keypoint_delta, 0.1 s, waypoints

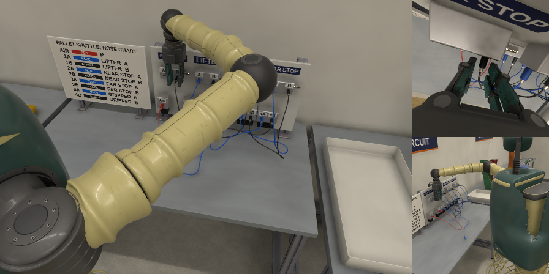R -103 606 1057, 0 100 2, 98 0 -18, 28. Base. Camera 1665, 2 65 76, 100 -3 0

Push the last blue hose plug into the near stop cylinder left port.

R496481476497500497497500496 B500500500
